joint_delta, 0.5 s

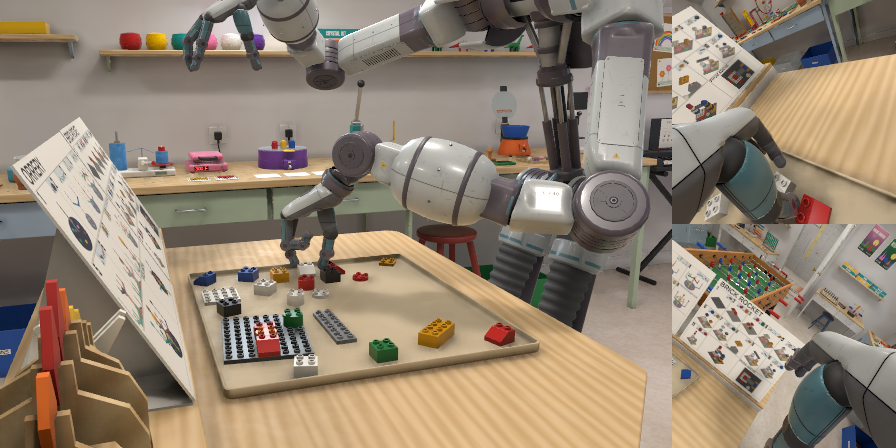R joints 66 56 -34 120 55 -94 43, 650 -300 428, 0 0 -100, 100 0 0, 119, tips 21 -14 152, 30 130 154, 6 130 155. L joints 33 25 -43 108 31 -68 2, 577 -19 32, 0 0 -100, -70 72 0, 23, tips 21 -28 153, 22 -89 154, 9 -54 92. Torso joints 543. Camera 1064 1140 390, -42 -88 -22, -90 43 -1

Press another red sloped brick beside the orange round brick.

R500500500499500500500500t500500500i500500500m500500500 L493505500517495493507499t500500500i500500500m500500500
